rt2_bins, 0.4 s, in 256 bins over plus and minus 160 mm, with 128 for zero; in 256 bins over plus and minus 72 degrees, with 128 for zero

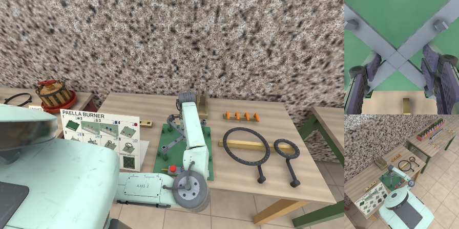R 569 -304 107, 1 0 -100, 100 3 1, 59. Base. Camera 62 -330 785, 68 13 -72, 15 -99 -3

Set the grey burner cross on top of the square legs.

0 128 128 127 128 128 128 98 128 128 128
